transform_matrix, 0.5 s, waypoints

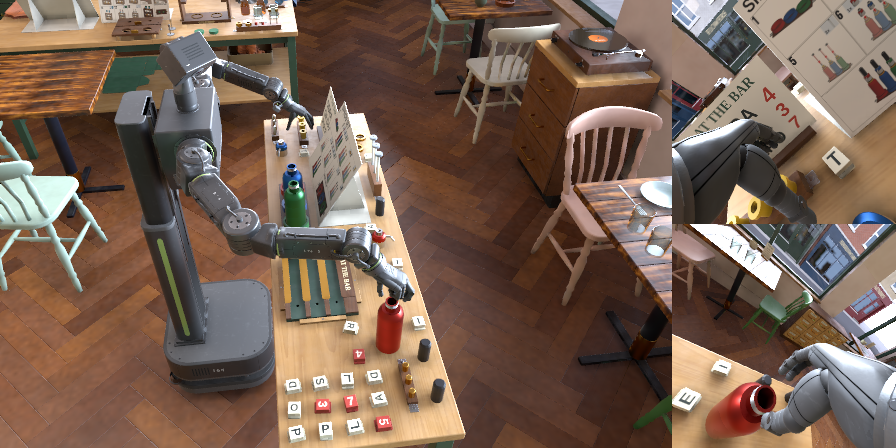R 584 -601 220, 1 0 -100, 95 -31 0, 50, tips 12 8 105, 20 71 105, 5 71 105, -9 34 55, -19 34 49. L 409 446 105, 0 0 -100, -100 1 0, 81, tips 13 10 103, 18 -89 104, 3 -90 105, -11 -90 102, -24 -88 86. Base. Camera 323 -1529 1312, 9 74 -66, 99 -12 -1
right matrix: 0.307 0.952 0.005 0.584 0.952 -0.307 0.001 -0.601 0.002 0.005 -1.000 0.220; gripper: 0.050; thumb: 0.012 0.008 0.105; index: 0.020 0.071 0.105; middle: 0.005 0.071 0.105; ring: -0.009 0.034 0.055; little: -0.019 0.034 0.049
left matrix: -0.007 -1.000 -0.003 0.409 -1.000 0.007 0.000 0.446 0.000 0.003 -1.000 0.105; gripper: 0.081; thumb: 0.013 0.010 0.103; index: 0.018 -0.089 0.104; middle: 0.003 -0.090 0.105; ring: -0.011 -0.090 0.102; little: -0.024 -0.088 0.086
base: 0.000 0.000 0.000

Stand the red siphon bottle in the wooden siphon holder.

right matrix: 0.307 0.952 0.005 0.583 0.952 -0.307 0.001 -0.599 0.003 0.005 -1.000 0.178; little: -0.018 0.034 0.049
